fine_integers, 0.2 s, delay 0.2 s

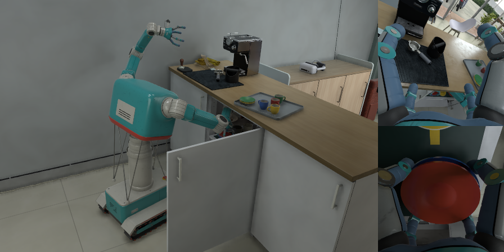R 605 -217 509, -1 0 -100, -52 85 1, 89, tips 0 -54 123, 51 0 123, 0 48 123, -50 0 123. L 491 164 1180, 84 -48 -24, 10 -31 95, 120, tips 0 67 123, 66 0 123, 0 -66 123, -67 0 123. Base. Camera -1069 -1618 1618, 62 66 -43, 74 -67 3
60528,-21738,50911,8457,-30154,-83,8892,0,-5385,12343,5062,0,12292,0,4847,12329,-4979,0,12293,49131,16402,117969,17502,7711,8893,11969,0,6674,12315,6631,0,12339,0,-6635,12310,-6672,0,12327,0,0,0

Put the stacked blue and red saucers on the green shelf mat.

61820,-21653,50170,8455,-30198,-45,7373,0,-4927,12298,4434,-300,12295,-300,4546,12329,-4090,-300,12290,49111,16392,117980,17502,7706,8889,11990,0,6667,12319,6662,0,12330,0,-6668,12301,-6626,0,12319,-2,0,0
